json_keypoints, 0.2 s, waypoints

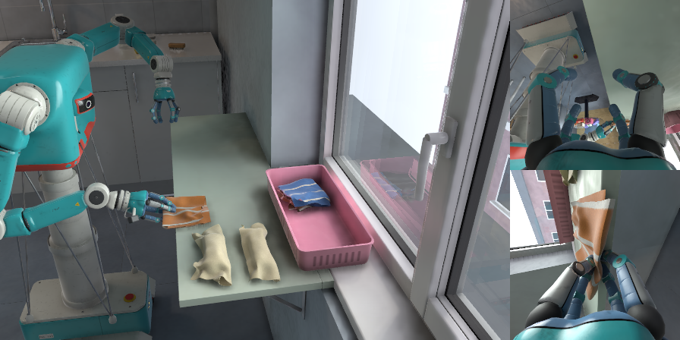R 387 -293 11, 94 2 -35, -26 70 -67, 7, tips 0 -5 126, 15 0 126, 0 15 126, -9 0 126. L 369 246 90, 0 -35 -94, 85 49 -19, 69, tips 0 41 123, 42 0 123, 0 -41 123, -41 0 123. Base. Camera 473 -1494 768, 12 88 -47, 99 -14 -1
{"right": {"points": [274.0, -295.4, 52.5, 390.2, -301.9, 19.9, 383.1, -283.1, 2.0], "thumb": [0.0, -5.1, 126.2], "index": [15.0, 0.0, 126.2], "middle": [0.0, 15.2, 126.2], "ring": [-8.8, 0.0, 126.5]}, "left": {"points": [369.8, 287.5, 202.0, 407.1, 267.8, 81.1, 331.3, 223.6, 97.9], "thumb": [0.0, 41.3, 122.8], "index": [41.6, 0.0, 122.8], "middle": [0.0, -41.4, 122.8], "ring": [-41.4, 0.0, 123.1]}, "base": [0.0, 0.0, 0.000]}

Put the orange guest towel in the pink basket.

{"right": {"points": [280.0, -295.2, 52.4, 395.5, -299.1, 18.7, 390.4, -285.1, 5.3], "thumb": [0.0, -2.1, 123.2], "index": [9.0, 0.0, 123.2], "middle": [0.0, 3.2, 123.2], "ring": [2.2, 0.0, 124.5]}, "left": {"points": [371.2, 287.5, 201.4, 408.4, 267.8, 80.4, 332.4, 223.6, 97.4], "thumb": [0.0, 41.5, 122.9], "index": [41.9, 0.0, 122.9], "middle": [0.0, -41.6, 122.7], "ring": [-41.7, 0.0, 123.1]}}
